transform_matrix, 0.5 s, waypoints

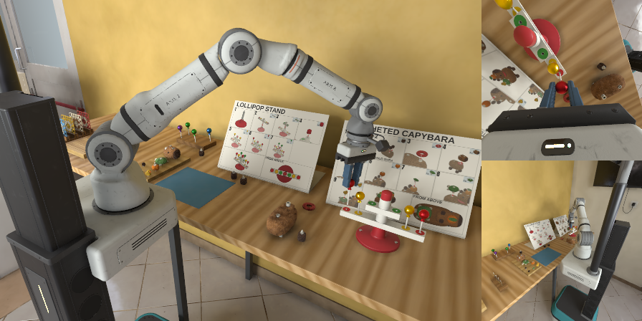R 435 -539 163, -7 2 -100, -84 55 7, 24. Base. Camera -457 -675 631, 79 45 -43, 49 -87 -1
matrix: -0.545 -0.835 -0.069 0.435 -0.838 0.545 0.021 -0.539 0.020 0.069 -0.997 0.163; gripper: 0.024
base: 0.000 0.000 0.000

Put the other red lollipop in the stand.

matrix: -0.545 -0.836 -0.067 0.436 -0.838 0.545 0.029 -0.539 0.012 0.072 -0.997 0.150; gripper: 0.002
